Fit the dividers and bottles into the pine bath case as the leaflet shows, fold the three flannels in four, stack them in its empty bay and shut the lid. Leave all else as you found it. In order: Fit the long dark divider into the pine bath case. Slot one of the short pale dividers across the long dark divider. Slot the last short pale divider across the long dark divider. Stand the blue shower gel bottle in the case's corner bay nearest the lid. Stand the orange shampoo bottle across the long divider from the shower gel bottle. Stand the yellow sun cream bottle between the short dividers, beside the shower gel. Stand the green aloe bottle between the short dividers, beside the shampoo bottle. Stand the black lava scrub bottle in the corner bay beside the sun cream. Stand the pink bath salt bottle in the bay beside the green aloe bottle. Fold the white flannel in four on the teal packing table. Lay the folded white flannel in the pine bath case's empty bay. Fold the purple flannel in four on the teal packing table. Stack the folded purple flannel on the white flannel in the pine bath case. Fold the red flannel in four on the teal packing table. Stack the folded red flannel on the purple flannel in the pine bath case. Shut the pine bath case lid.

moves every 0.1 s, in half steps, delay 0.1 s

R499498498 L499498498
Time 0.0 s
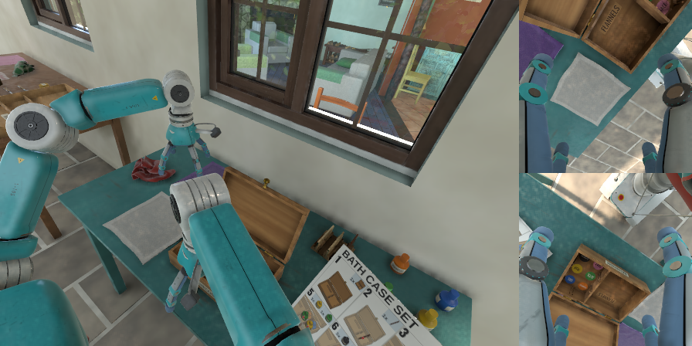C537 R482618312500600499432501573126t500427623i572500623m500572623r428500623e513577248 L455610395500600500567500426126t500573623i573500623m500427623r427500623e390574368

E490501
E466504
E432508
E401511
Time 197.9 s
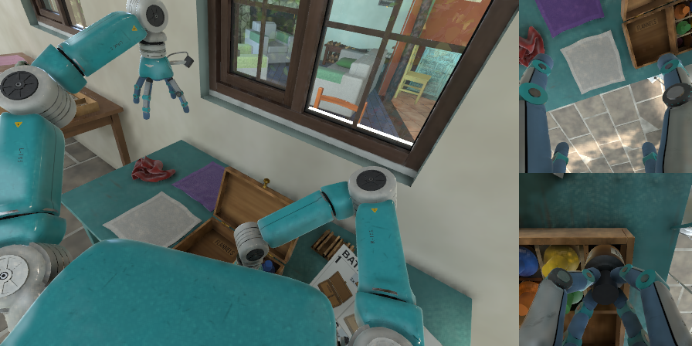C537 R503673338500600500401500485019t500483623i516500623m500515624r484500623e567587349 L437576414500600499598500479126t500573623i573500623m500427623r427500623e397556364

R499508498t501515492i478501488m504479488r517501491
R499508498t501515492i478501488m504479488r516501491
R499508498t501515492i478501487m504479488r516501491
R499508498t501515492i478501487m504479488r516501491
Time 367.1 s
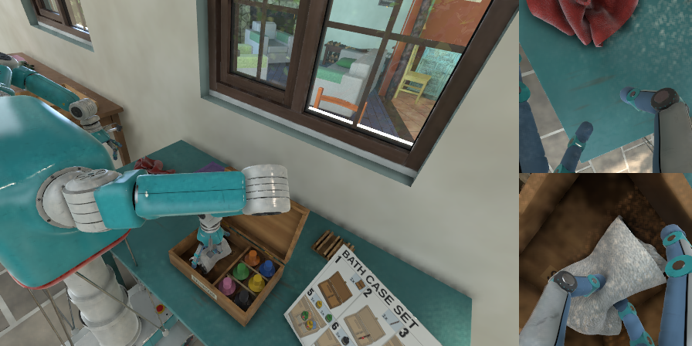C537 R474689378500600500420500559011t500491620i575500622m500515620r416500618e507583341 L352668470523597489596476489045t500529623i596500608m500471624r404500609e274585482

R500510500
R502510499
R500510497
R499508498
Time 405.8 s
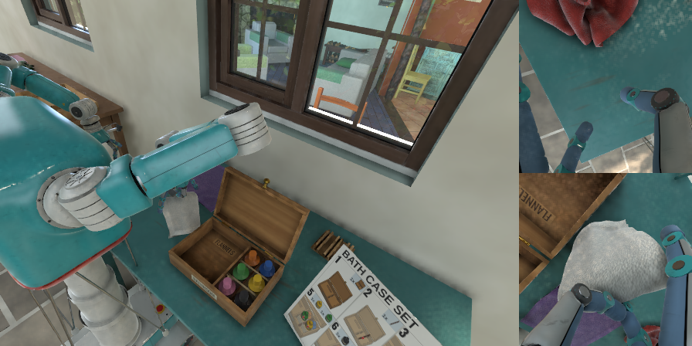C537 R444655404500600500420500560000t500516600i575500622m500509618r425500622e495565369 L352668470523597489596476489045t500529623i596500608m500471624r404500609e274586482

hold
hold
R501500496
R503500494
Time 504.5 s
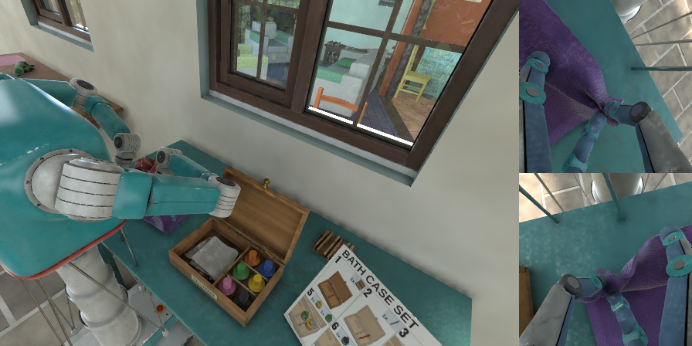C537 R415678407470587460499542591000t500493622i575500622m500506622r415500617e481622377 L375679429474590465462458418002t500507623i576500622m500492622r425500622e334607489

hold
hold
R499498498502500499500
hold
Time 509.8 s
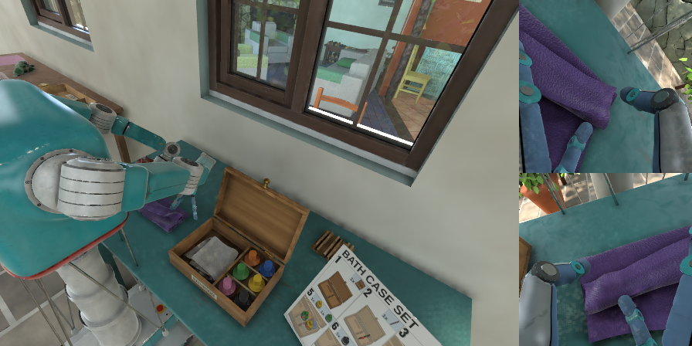C537 R430688425451557434489571570046t500470623i596500608m500529623r404500609e452623397 L389689449450553432472416454045t500529623i594500611m500470623r403500608e355622472

R502494503503500498500 L504496505502500499500
R508494507506500495500 L506492508505500496500
R510492510508500494500 L508490514509500496500i502500498
R515488514511500492500 L511488522512500493500
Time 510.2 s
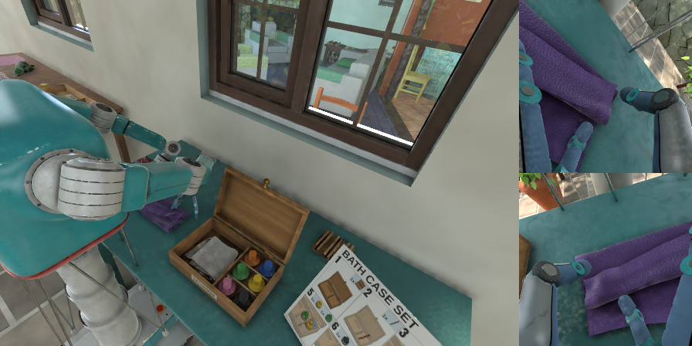C537 R431688427453561436491569572045t500471623i596500608m500529623r404500608e454622396 L390688450451556433471417452045t500529623i593500611m500471623r403500608e355621473

R517486517516500488500 L516486525513500491500
R520484520518500487500 L517482527514500489500i502500498
R520482520519500489500 L519482529517498490500
R521482519521498487500e540478490 L517480530521498487500i502500498
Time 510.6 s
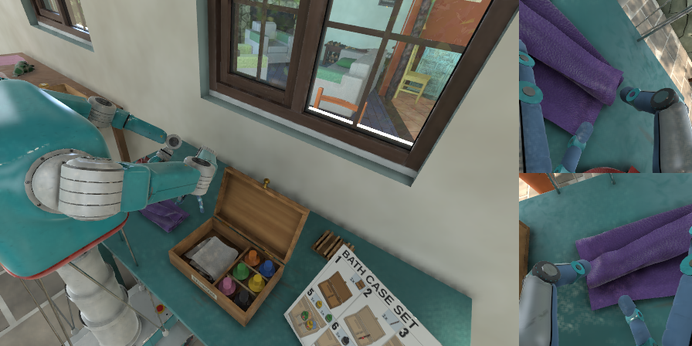C537 R435685431458571443496561579045t500471623i596500608m500529623r404500608e461620394 L393686456455565439466425444045t500529623i592500612m500471623r403500608e355617476

R523482518521498487500e538476492 L517480530522498486500i502500498
R523480518519498489500 L519478529524498485500
R520480517519498489500 L517478527524498485500
R518476514521496487500 L515474521524496485500
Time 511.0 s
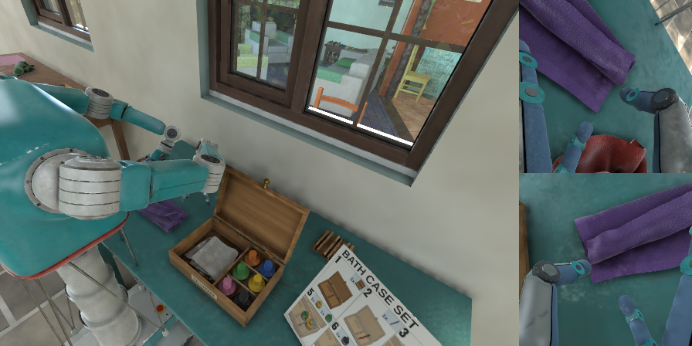C537 R440682436466582454500549587045t500471623i596500608m500529623r404500608e469615392 L398683463463579451460439432045t500529623i590500614m500471623r403500608e352610481

R517474510522494489500 L512472516524494485500i504500497
R515470507520494490500 L509470513523492488500
R512470503517494490500 L506470508522492489500
R508474501514494492500 L504474505518494491500i503500497
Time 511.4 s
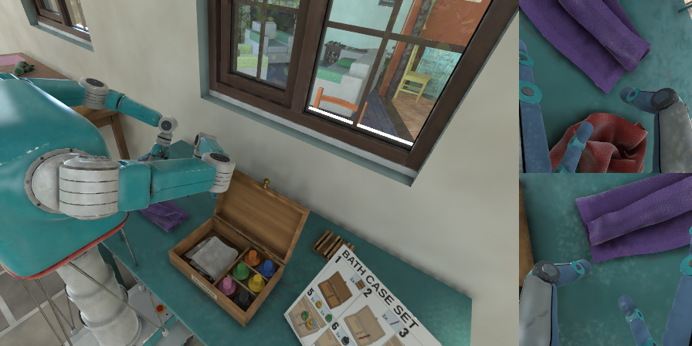C537 R444677438475591466500535594045t500471623i596500608m500529623r404500608e476611389 L400677467473589464458456421045t500529623i592500612m500471623r403500608e347603486

R506480501511496494500 L502478503514494492500i503500497
R503484500508498497500 L501484502509496496500i503500497
R502490499 L500490500506498498500i502500498
R500494497502498499500 L500494500
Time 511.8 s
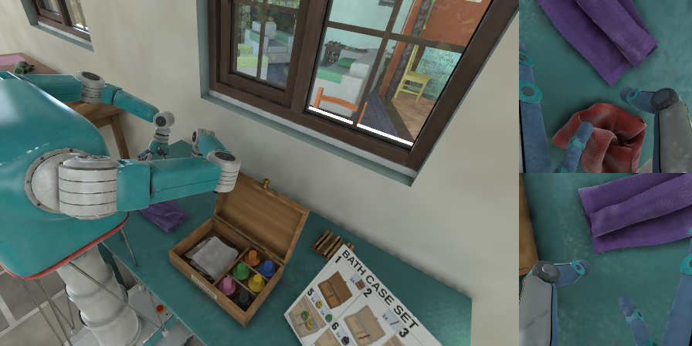C537 R445674439479594472498528596045t500471623i596500608m500529623r404500608e481608387 L401674468479594472459465416045t500529623i593500612m500471623r403500608e344598488

hold
Li502500498
Li504500496
Rt500508500m500509500
Rt500510501m500513502
Rt500510501m500513502
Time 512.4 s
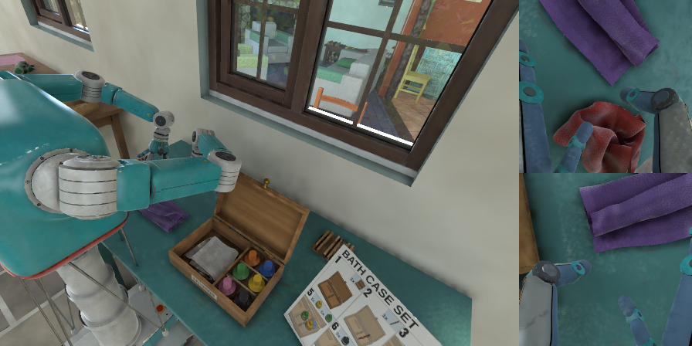C537 R446674439480594472498528596045t500472623i596500608m500530623r404500608e481608387 L401674468479594472459466415045t500529623i592500613m500471623r403500608e344598488

Rt500509500m500513501
Rm500513500
Rm500513499
Rm500513499
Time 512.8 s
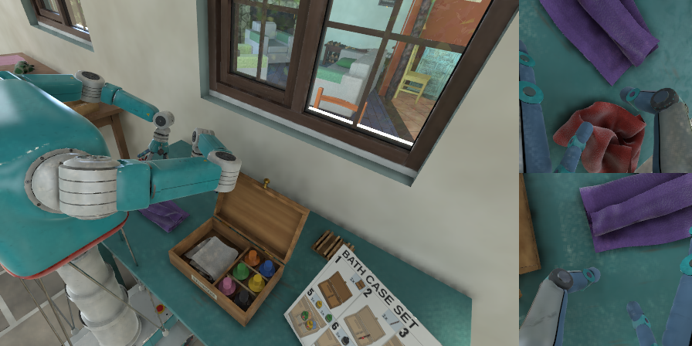C537 R446674439480594472498528596049t500484624i596500608m500546625r404500608e481608387 L401674468479594472459466415045t500529623i592500612m500471623r403500608e344598488

Rm500513498
Rm500513498
Rm500511498
Rm500509498
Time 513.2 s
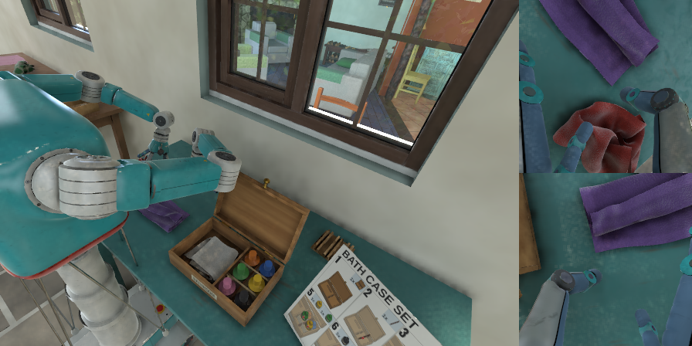C537 R446674439480594472498528596063t500485623i596500608m500561623r404500608e481608387 L401674468479594472459466415045t500529623i592500612m500471623r403500608e344598488

Rm500507499
Rm500506499
Rm500505499
R498498497502502499500m500506499
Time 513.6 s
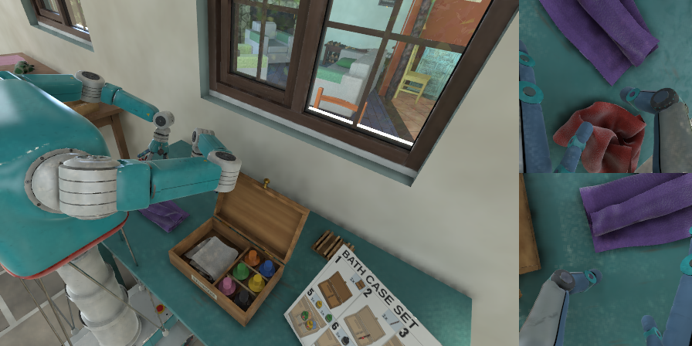C537 R446674439480594472498528596073t500485623i596500608m500572622r404500608e481608387 L401674468479594472459466415045t500529623i592500612m500471623r403500608e344598488

R492498493503504498500m500505498
R489498488505508494500m500505498
R484500482508512491500m500506498
R479502475512516489500m500504499
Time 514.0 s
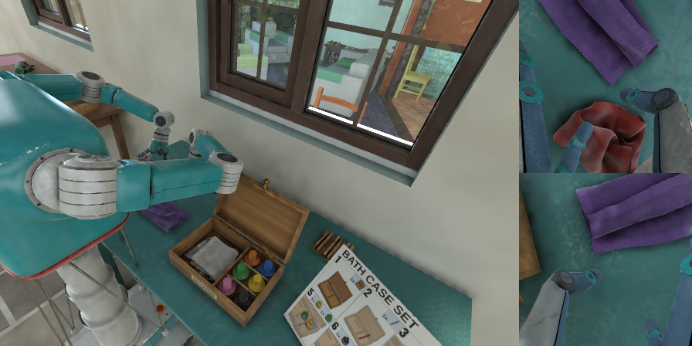C537 R444674437482595476503525597079t500485623i596500608m500578620r404500608e482608385 L401674468479594472459466415045t500529623i592500612m500471623r403500608e344598488

R476502471514518485500m500504499
R471502467517520483500m500502499e520496480
R467504465517522483500
R467504465518522484500
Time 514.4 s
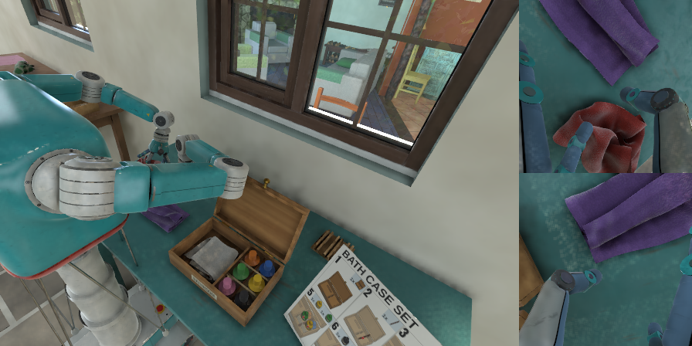C537 R439675431490599489518513598084t500485623i596500608m500583618r404500608e486608381 L401674468479594472459466415045t500529623i592500612m500471623r403500608e344598488

R469506465517522485500
R471512467515520487500
R469518468513518488500
R469522471514518489500
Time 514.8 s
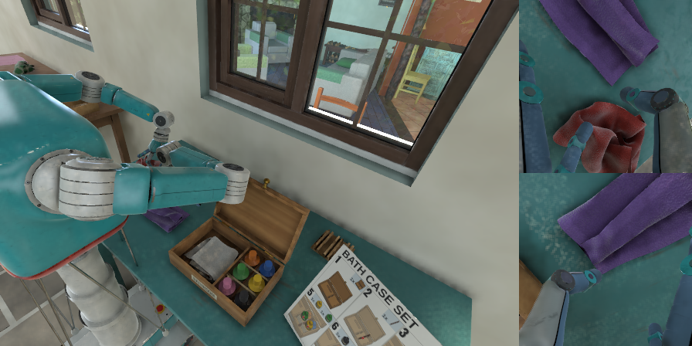C537 R433678425501600502533498594085t500485623i596500608m500583618r404500608e487611378 L401674468479594472459466415045t500529623i592500612m500471623r403500608e344598488

R470526470514516492500
R471528471512516493500
R474530475511514494500
R481532481508510494500
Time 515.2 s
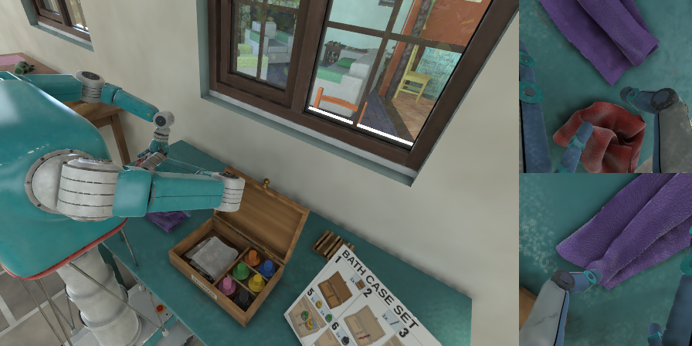C537 R427684419507599511544487589085t500485623i596500608m500583618r404500608e485617377 L401674468479594472459466415045t500529623i592500612m500471623r403500608e344598488

R489534488505506496500
R494530495
R498524497502500499500
R499516498
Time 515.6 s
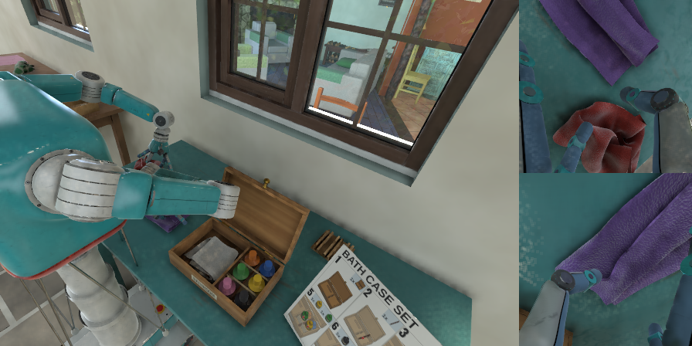C537 R425691417510599514547483586085t500485623i596500608m500583618r404500608e482623375 L401674468479594472459466415045t500529623i592500612m500471623r403500608e344598488

R499508498
R500502500
hold
hold
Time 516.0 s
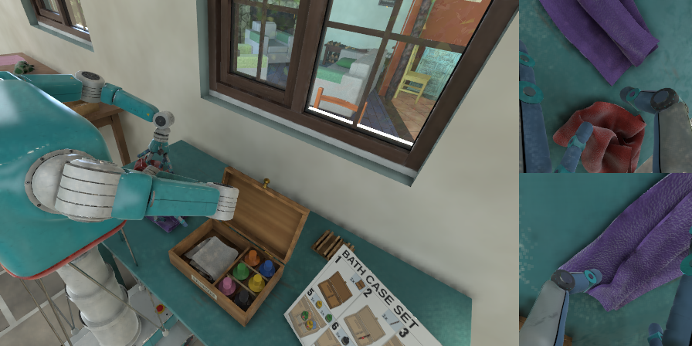C537 R425693417510598514547482587085t500485623i596500608m500583618r404500608e481625375 L401674468479594472459466415045t500529623i592500612m500471623r403500608e344598488

hold
R499498498
hold
R500502500
R500504500
R498504501
R500506503
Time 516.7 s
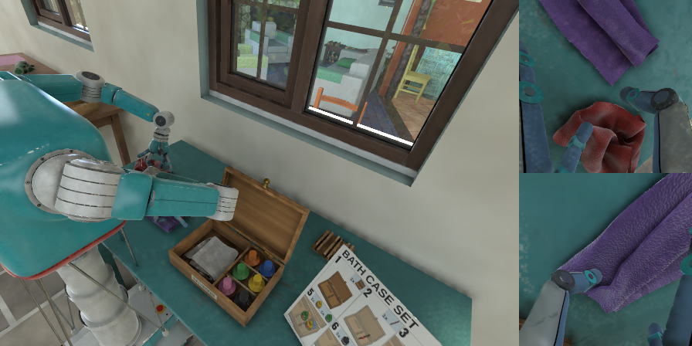C537 R425694417510598514547483587085t500485623i596500608m500583618r404500608e481625374 L401674468479594472459466415045t500529623i592500612m500471623r403500608e344598488

R502508503e498496504
R503506500
R501502502
R500502500
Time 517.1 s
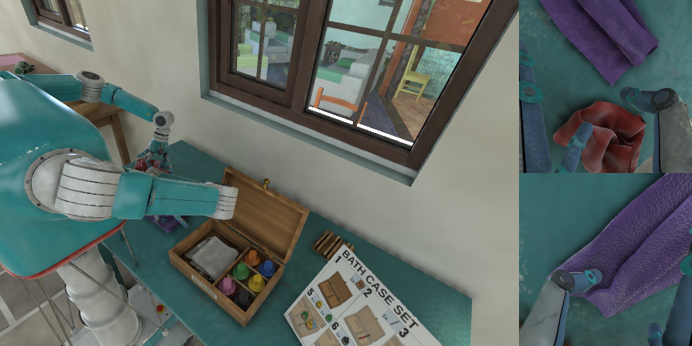C537 R425696418510598514547483587085t500485623i596500608m500583618r404500608e481625375 L401674468479594472459466415045t500529623i592500612m500471623r403500608e344598488

hold
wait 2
R500498500
R501498502
R504498505499500498500
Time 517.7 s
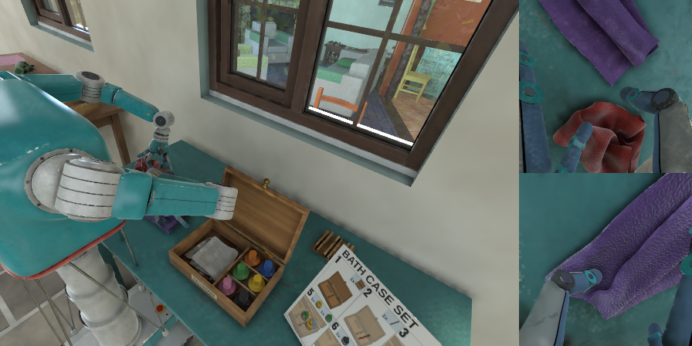C537 R425696418510598514547483587085t500485623i596500608m500583618r404500608e480625375 L401674468479594472459466415045t500529623i592500612m500471623r403500608e344598488

R503498508
R506498511
R509498513
R511498514
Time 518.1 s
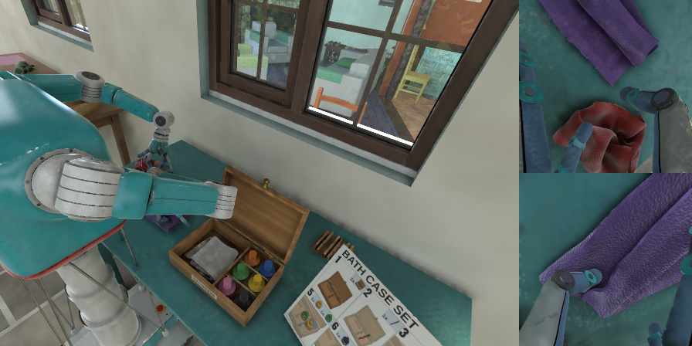C537 R426696420511598514547483587085t500485623i596500608m500583618r404500608e480624376 L401674468479594472459466415045t500529623i592500612m500471623r403500608e344598488

R511498514
R509496516
R508496514
R506496511
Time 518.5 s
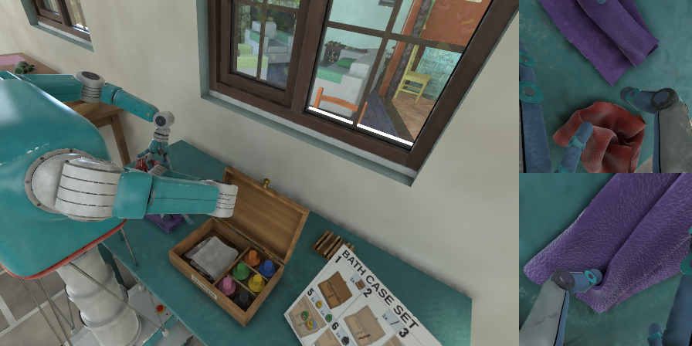C537 R429696423511598514547483587085t500485623i596500608m500583618r404500608e480623376 L401674468479594472459466415045t500529623i592500612m500471623r403500608e344598488

R506498508
R504498505
R502498503
hold
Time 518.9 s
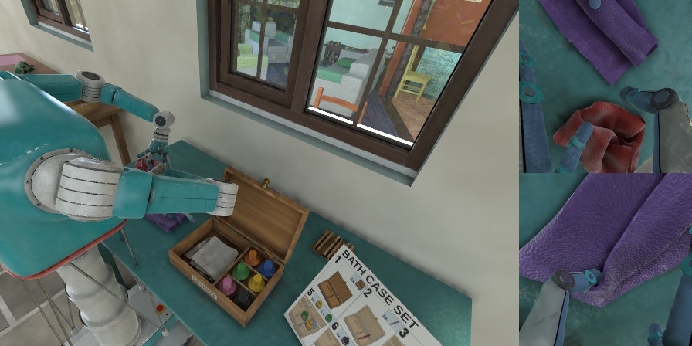C537 R430696426511598514547483587085t500485623i596500608m500583618r404500608e480623377 L401674468479594472459466415045t500529623i592500612m500471623r403500608e344598488

hold
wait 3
R498498497
hold
hold
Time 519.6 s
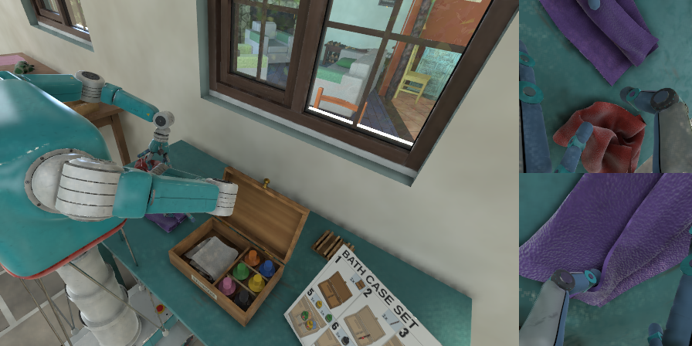C537 R430696426511598514547483587085t500485623i596500608m500583618r404500608e480623377 L401674468479594472459466415045t500529623i592500612m500471623r403500608e344598488

hold
R500496500
R501496502
R504496505
R506496505
R509494508
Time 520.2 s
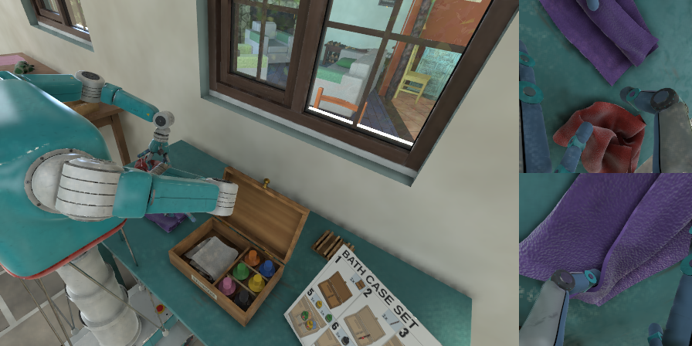C537 R431696426511598514547483587085t500485623i596500608m500583618r404500608e480623377 L401674468479594472459466415045t500529623i592500612m500471623r403500608e344598488

R508494511
R509494513
R511494514500502500500
R511494514
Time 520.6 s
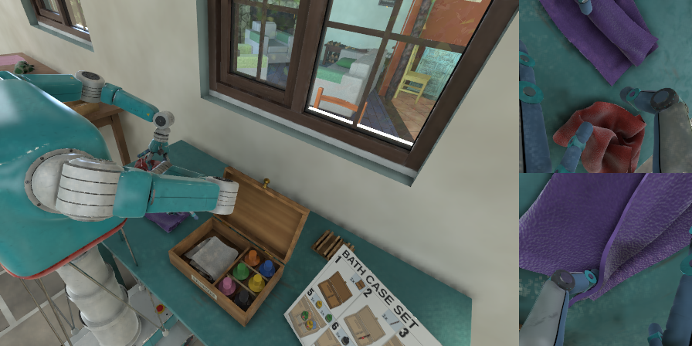C537 R433696429511598514547483587085t500485623i596500608m500583618r404500608e481622377 L401674468479594472459466415045t500529623i592500612m500471623r403500608e344598488

R511496514
R511496514
R509496513
R509496513
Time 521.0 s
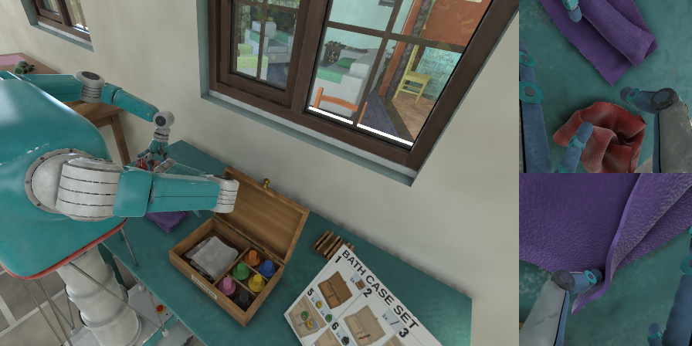C537 R435695432511599513548483586085t500485623i596500608m500583618r404500608e481621378 L401674468479594472459466415045t500529623i592500612m500471623r403500608e344598488

R508498511
R507498510
R506496508
R504496505
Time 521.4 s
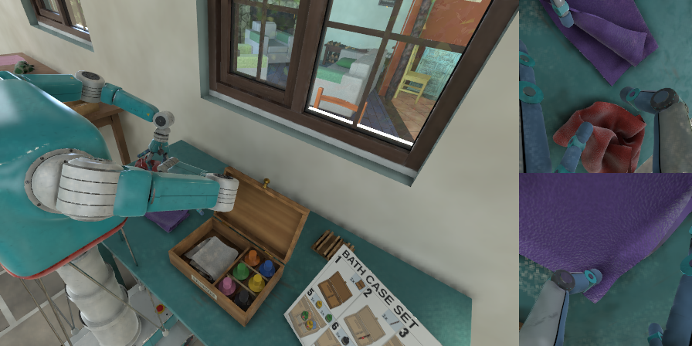C537 R437695435511599513548483586085t500485623i596500608m500583618r404500608e481620379 L401674468479594472459466415045t500529623i592500612m500471623r403500608e344598488

hold
R500498500
hold
hold
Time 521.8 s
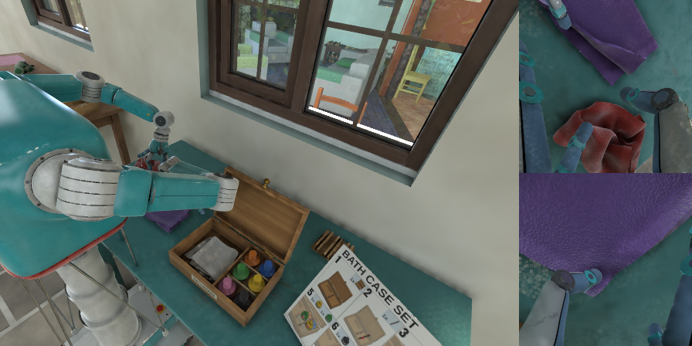C537 R438695436511599513548483586085t500485623i596500608m500583618r404500608e480620379 L401674468479594472459466415045t500529623i592500612m500471623r403500608e344598488

hold
hold
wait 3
R500492497498498501500t500486500m500485505 L499496498502498499500t500499500m500501500
R500486497498496501500t500479500m500478505 L498496497504494499500t500494498i504500497m500509497r501500501
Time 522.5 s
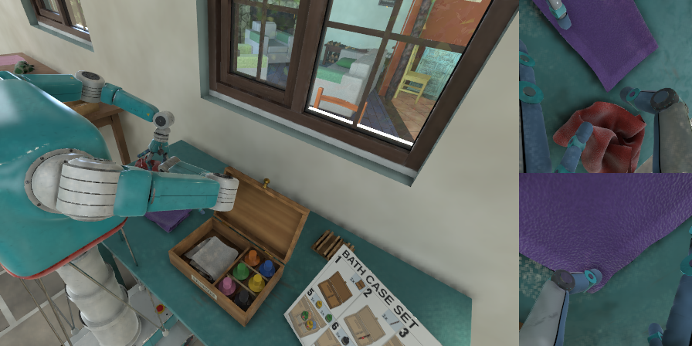C537 R438695436511599513548483586085t500485623i596500608m500583618r404500608e480620379 L401674468479594472459466415045t500529623i592500612m500471623r403500608e344598488

R502476496497492502500m500480504e512480503 L499494496506490498500t500497500i504500496m500502500
R502468493495488504500m500485501 L501492492509486498500t500493498i503500497m500510497e498486504
R505460486494484502500m500487500 L502488489512480499500t500502501i502500498m500498501
R507454480492478503500m500487500 L503488488513474498500t500502501r500500499
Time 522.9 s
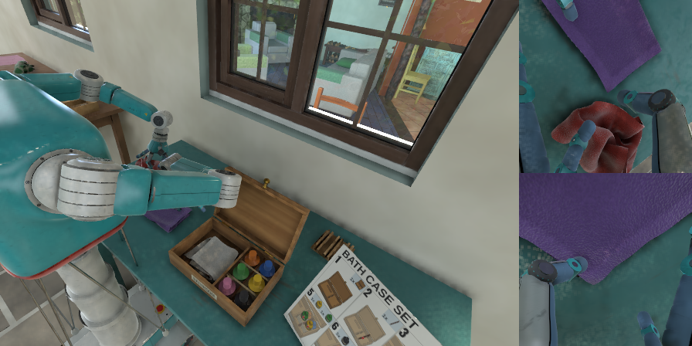C537 R438691435508599511543486589083t500465624i596500608m500562623r404500608e483616379 L401673468482595475465470411036t500525622i594500610m500476622r404500609e343596489

R509454471492472503500m500487500 L504490482513470498500t500503501
R511456464492468503500m500487500 L507492480513468498500
R511460457494466502500m500487500 L508494477512468499500
R513462453494466502500m500496500 L508496474512466499500r498500498
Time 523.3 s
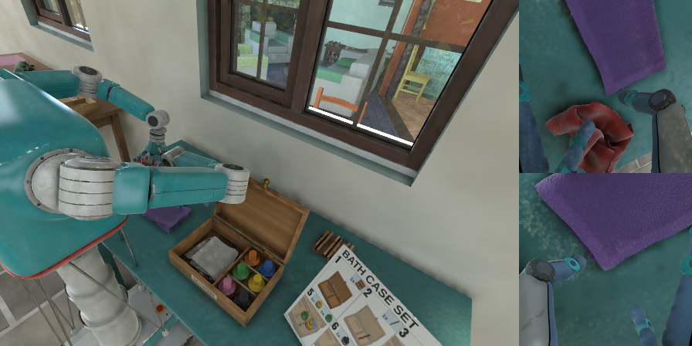C537 R440682429504600507525492597069t500464623i596500608m500547623r404500608e489610377 L403671464488597481484479403039t500526623i596500609m500474623r407500611e343594490

R513464453494464502500t500507498i498500502m500492499r502500502 L508496474510466500500r498500498
R513464453494464502500t500500499i500500501m500497500r500500501 L510498473510466500500r498500498
R513466453494464502500t500499500m500495500 L510498473510466500500r498500498
R514468452494464502500 L508498474510466500500r496500496
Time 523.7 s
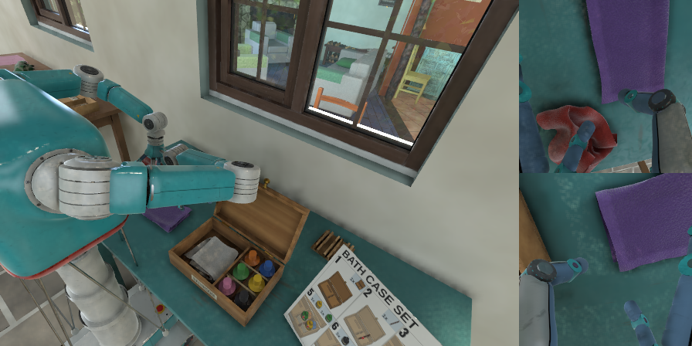C537 R443675419501600504499496600057t500468622i596500609m500538622r404500609e495603371 L405671459492599486509487401039t500526623i596500609m500474623r408500612e345593489

R516472454496464501500 L508498474510466500500
R520476456497464500500i501500499r499500499 L511498472509464498500
R522482459497464500500i502500498r498500498e521470467 L515500469509464498500
R525486459497464500500e521468465 L516502468507466500500
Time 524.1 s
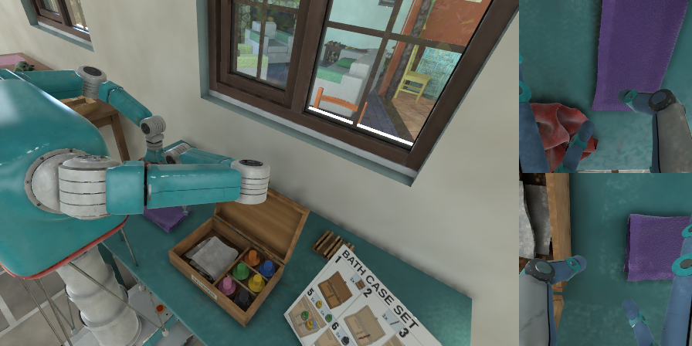C537 R447669410500600501472499596058t500465623i595500610m500536623r405500610e500596364 L407672454495599491534494406039t500526623i596500609m500474623r408500612e348593488

R526488461500464500500 L518504467506466498500
R528490460500464500500 L521506467506464498500
R528492460500464500500 L521508465506464498500
R528492460499464498500 L521508465506464498500
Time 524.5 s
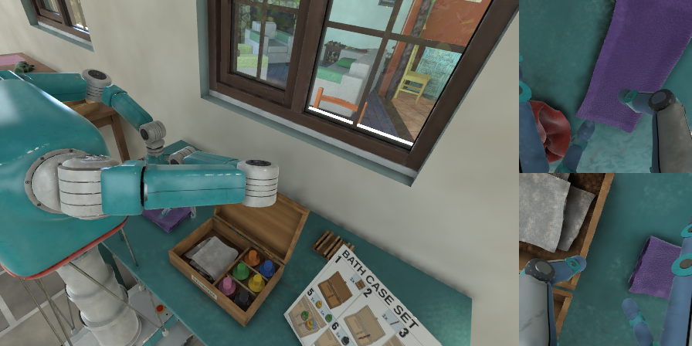C537 R452667401499600500447500585058t500465623i595500610m500536623r405500610e504590356 L411673447497600495557498418039t500526623i596500609m500474623r408500612e354595485

R525490464500464500500 L519508466505466496500
R523490468500468500500 L517508470505470496500
R520494470500474500500 L517506475503476498500
R515494477500478500500 L513504481502480499500
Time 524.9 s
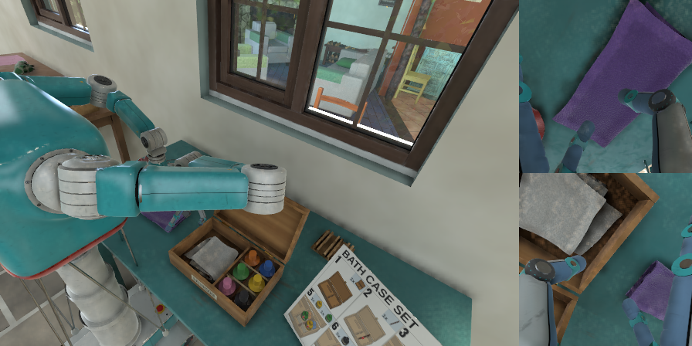C537 R458665394499600499427500569058t500465623i595500610m500536623r405500610e507586346 L416675440500600499575500434039t500526623i596500609m500474623r408500612e359599481

R511496484500486500500 L508502487502486499500
R506496491500492497500 L503500490502492499500
hold
R500496497500498500500
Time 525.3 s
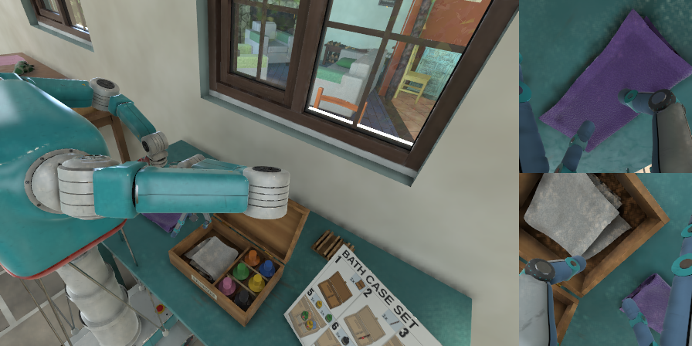C537 R461665390500600500420500560058t500465623i595500610m500536623r405500610e507584342 L418676437500600500582500443039t500526623i596500609m500474623r408500612e362600478

hold
R500498500
L500498497
L502500496
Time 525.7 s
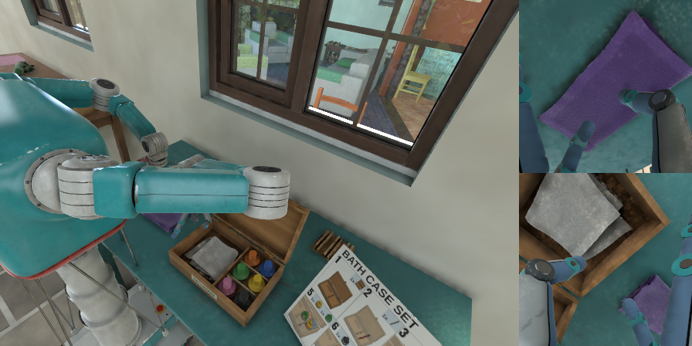C537 R461665390500600500419500559058t500465623i595500610m500536623r405500610e508583342 L418676437500600500582500443039t500526623i596500609m500474623r408500612e362600478

L504502495
L506506491501500502500
L508510484
L513514478
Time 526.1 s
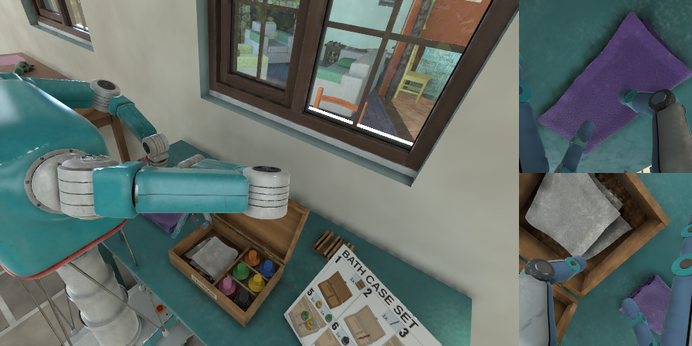C537 R461665390500600500419500559058t500465623i595500610m500536623r405500610e508583342 L419677436500600500582500443039t500526623i596500609m500474623r408500612e363601477

L517518475
L519520471
L519522469501500502500
L522524469
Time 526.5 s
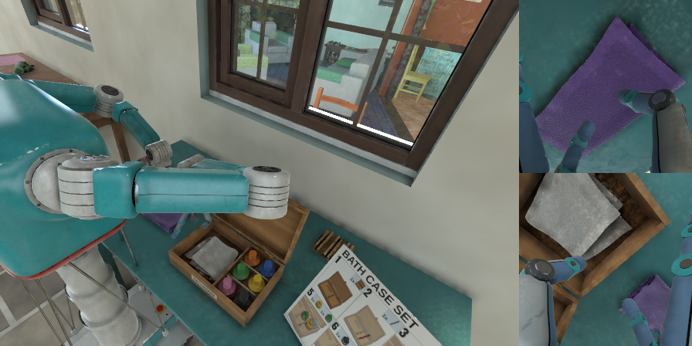C537 R461665390500600499419500559058t500465623i595500610m500536623r405500610e508583342 L422681431499600500582501443039t500526623i596500609m500474623r408500612e367604472

L520524470
L517526473
L515530477
L514532482
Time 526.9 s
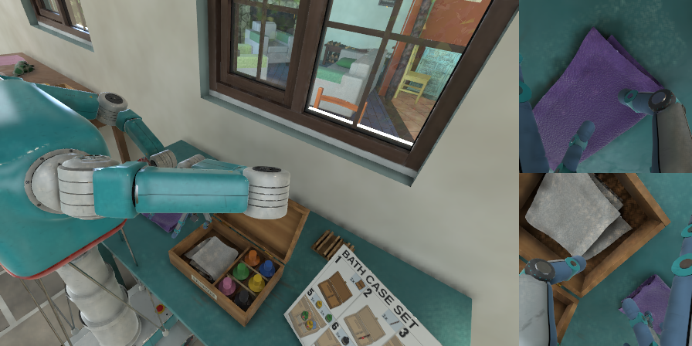C537 R461665390500600499419500559058t500465623i595500610m500536623r405500610e507583342 L427687425498600501582502443039t500526623i596500609m500474623r408500612e372608465

L509532488503500500500
L504528492
L502520496
L502514499
